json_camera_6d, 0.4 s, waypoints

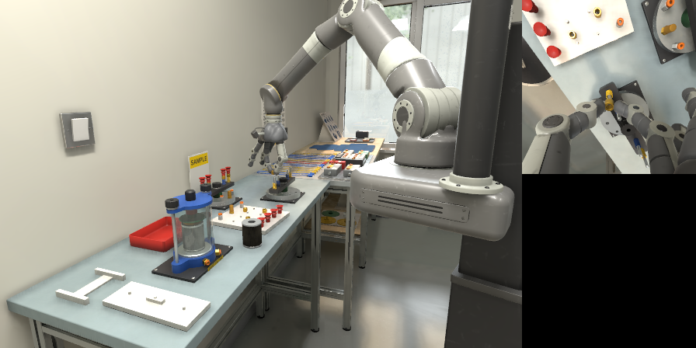R 48 -23 1268, 1 97 24, -60 -19 78, 12, tips 0 -18 176, 30 110 167, 0 17 179, -30 111 168. Base. Camera 1257, -3 -97 -22
{"arm": {"position": [0.048, -0.023, 1.268], "rotation": [-0.799, 0.149, -0.583, -0.602, -0.186, 0.777], "gripper": 0.012, "thumb": [0.000, -0.018, 0.176], "index": [0.030, 0.110, 0.167], "middle": [0.000, 0.017, 0.179], "ring": [-0.030, 0.111, 0.168]}, "base": [0.000, 0.000, 0.000]}

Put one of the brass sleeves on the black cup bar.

{"arm": {"position": [0.052, -0.019, 1.275], "rotation": [-0.799, 0.153, -0.582, -0.601, -0.188, 0.777], "gripper": 0.000, "thumb": [0.000, -0.014, 0.175], "index": [0.030, 0.110, 0.167], "middle": [0.000, 0.010, 0.176], "ring": [-0.030, 0.111, 0.168]}, "base": [0.000, 0.000, 0.000]}
